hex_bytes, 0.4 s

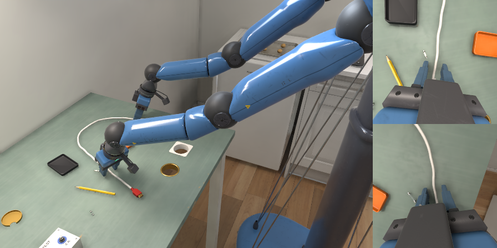R -209 755 1133, -37 93 1, 4 0 100, 34. L -268 755 807, -31 90 32, 72 0 69, 34. Base. Camera 772, 0 57 82, 100 0 0

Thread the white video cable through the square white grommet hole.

7FD801803800800800FF58028028058107EC808FFF800800800
